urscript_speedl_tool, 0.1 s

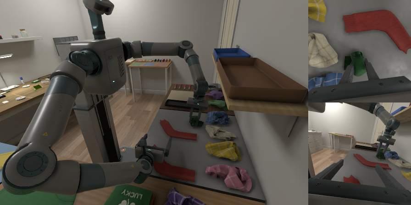R -9 545 623, 27 21 94, 96 0 -28, 127. L 242 595 840, -9 100 3, -95 -9 31, 37. Camera 1377, -2 46 89, 100 5 0

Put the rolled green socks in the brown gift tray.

speedl(in_tool([0.000, 0.000, 0.000, 0.00, 0.00, 0.00]), a=5) # right
rq_move(2) # right
speedl(in_tool([0.003, -0.017, -0.005, -0.35, -0.02, -0.01]), a=5) # left
rq_move(194) # left
